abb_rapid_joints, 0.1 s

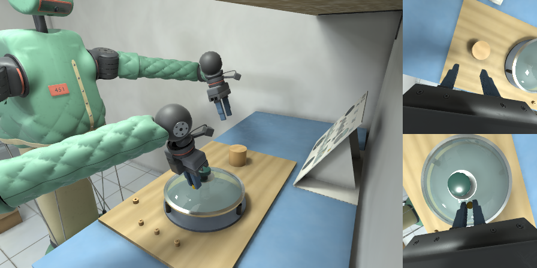R joints 72 37 -72 102 -98 83 -18, 796 -67 931, 5 29 -96, 98 -19 -1, 14. L joints 71 59 -64 122 -110 94 62, 718 286 1013, 31 2 -95, 7 -100 0, 50. Torso joints 643. Base. Camera 1123 -537 1325, -49 78 -39, 85 53 -3
T_ROB_R: MoveAbsJ [72.2,37.3,-72.2,101.6,-97.5,82.9,-17.9], vmax, fine, tool0;
T_ROB_R: g_MoveTo 13.9;
T_ROB_L: MoveAbsJ [70.9,58.6,-64.0,121.8,-110.5,94.4,61.9], vmax, fine, tool0;
T_ROB_L: g_MoveTo 49.7;
Set_torso [642.6];
Set_base [0.0,0.0,0.0];

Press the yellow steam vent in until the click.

T_ROB_R: MoveAbsJ [72.3,37.4,-72.2,101.7,-97.4,83.1,-17.9], vmax, fine, tool0;
T_ROB_R: g_MoveTo 28.9;
